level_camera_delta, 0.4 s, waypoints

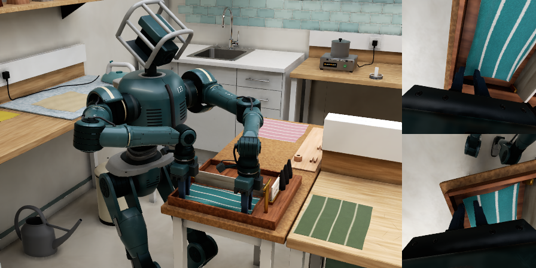R -58 730 1326, -1 100 0, 42 0 91, 22. L 140 730 1233, 0 100 0, 42 0 91, 22. Base. Camera 1642, 0 36 93, 100 0 0

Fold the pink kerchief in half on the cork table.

R500487500500500500500 L500487500500500500500 B500500500
